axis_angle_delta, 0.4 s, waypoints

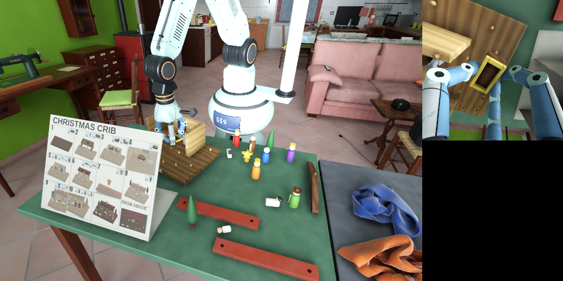R 421 -33 147, -7 2 -100, 97 -21 -7, 26, tips 0 -29 147, 12 12 144, -13 12 144. Base. Camera 899 433 559, -71 -45 -54, -54 84 0

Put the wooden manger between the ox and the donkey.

position: -5.2 -8.7 -3.9; rotation: -0.05 0.01 1.00 8.9; gripper: 1.1; thumb: 0.0 1.3 -0.5; index: -0.5 -0.7 -0.3; middle: 0.4 -0.7 -0.3
base: -0.1 0.0 0.0
